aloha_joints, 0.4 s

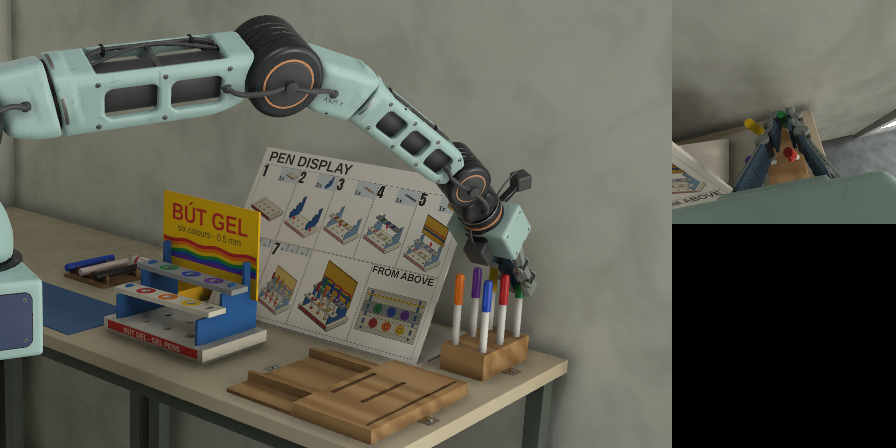R joints 7 76 23 48 3 15 146, 888 96 107, 68 27 -68, 37 -93 0, 11. Torso joints 418. Base. Camera -196 -1159 567, 50 84 -23, 86 -50 5
[0.129, 1.324, 0.396, 0.846, 0.051, 0.259, 2.544, 0.08, 0.418, 0.000, 0.000, 0.000]

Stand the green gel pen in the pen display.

[0.123, 1.238, 0.368, 0.881, 0.072, 0.301, 2.570, 0.00, 0.418, 0.000, 0.000, 0.000]
